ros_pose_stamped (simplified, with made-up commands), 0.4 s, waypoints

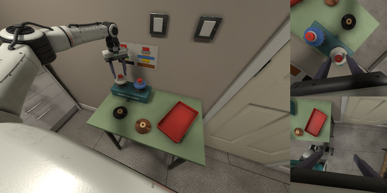R 320 -312 373, 0 0 -100, 0 -100 0, 128. L 586 393 161, 0 0 -100, -78 63 0, 61. Base. Head 22 48. Camera 143 30 546, 62 25 -74, 38 -93 0
right_pose: {position: {x: 0.3199, y: -0.3119, z: 0.3733}, orientation: {x: -1.000, y: 0.000, z: 0.000, w: 0.000}}
right_gripper: {position: 0.1280}
left_pose: {position: {x: 0.5862, y: 0.3928, z: 0.1615}, orientation: {x: 0.433, y: -0.901, z: -0.001, w: 0.001}}
left_gripper: {position: 0.0611}
base: {forward: 0.0000, left: 0.0000, turn_left: 0.000}
head: {pan: 0.387, tilt: 0.831}

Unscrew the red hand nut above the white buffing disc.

right_pose: {position: {x: 0.3198, y: -0.3121, z: 0.3732}, orientation: {x: -1.000, y: 0.000, z: 0.000, w: 0.000}}
left_pose: {position: {x: 0.5859, y: 0.3937, z: 0.1594}, orientation: {x: 0.433, y: -0.901, z: -0.001, w: 0.000}}
left_gripper: {position: 0.0211}
base: {forward: -0.0002, left: 0.0000, turn_left: 0.000}
